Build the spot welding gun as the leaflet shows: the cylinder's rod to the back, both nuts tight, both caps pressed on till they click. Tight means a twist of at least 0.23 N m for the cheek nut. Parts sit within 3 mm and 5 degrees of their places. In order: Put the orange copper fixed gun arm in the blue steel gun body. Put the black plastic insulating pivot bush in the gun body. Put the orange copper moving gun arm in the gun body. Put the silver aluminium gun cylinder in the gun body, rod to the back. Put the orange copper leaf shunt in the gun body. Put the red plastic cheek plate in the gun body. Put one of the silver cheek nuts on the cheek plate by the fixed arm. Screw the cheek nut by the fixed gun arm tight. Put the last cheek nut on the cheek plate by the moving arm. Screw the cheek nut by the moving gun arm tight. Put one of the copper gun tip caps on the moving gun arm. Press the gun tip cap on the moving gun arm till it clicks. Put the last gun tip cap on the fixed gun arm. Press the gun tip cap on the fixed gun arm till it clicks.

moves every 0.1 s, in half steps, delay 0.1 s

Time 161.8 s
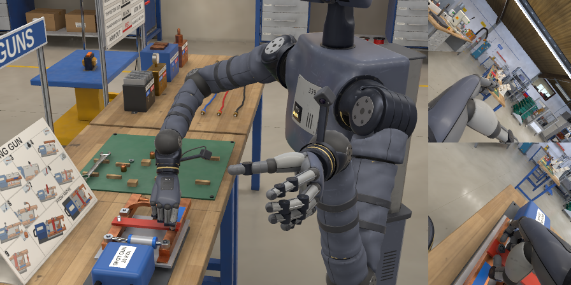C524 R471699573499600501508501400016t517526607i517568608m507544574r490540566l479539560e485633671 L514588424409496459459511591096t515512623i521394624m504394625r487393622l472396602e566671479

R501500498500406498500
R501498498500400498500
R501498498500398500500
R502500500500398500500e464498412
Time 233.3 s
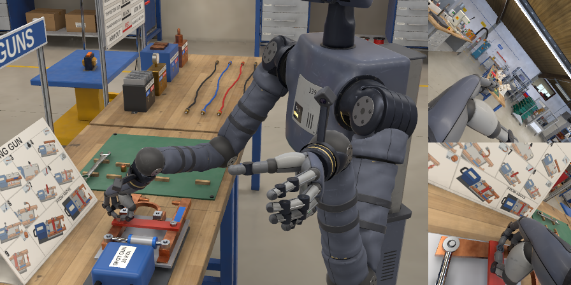C524 R435699580500600499423500564006t518532606i518560609m507545562r490543556l478541551e503671626 L514588424409497459459510591096t515512623i521394624m504394625r487393622l472396602e566671479

hold
hold
Rt501504498i501494497
Rt500501499i500498499
Rt500499500i500501500
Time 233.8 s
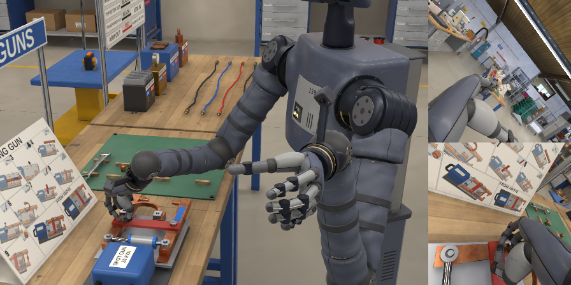C524 R435699580500600500426500567006t518532606i518560608m507545562r490543556l478541551e502671625 L514588424409496459459511591096t515512623i521394624m504394625r487393622l472396602e566671479

Rt500497500i500502500
Rt500495501i500503500
R500500500t500495501i500505500m500500501r500500501
Rt500496500i499507499m500499505r500497503l501498503
Ri499505499m500499506r500498506l500498505
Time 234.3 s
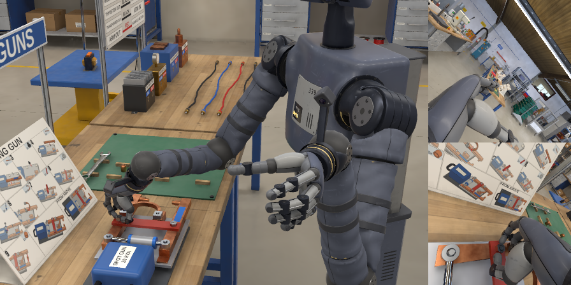C524 R435700580500600500426500567012t518528607i518564609m507545563r490543556l478541551e502671624 L514588424409497459459511591096t515512623i521394624m504394625r487393622l472396602e566671479

Ri499502499m500500506r500499504l500499504
Rm500500506r500500503l500499502
R500500500500490500500m500499505r500500502l500500502
R498500500498454500500t499500500m500499504
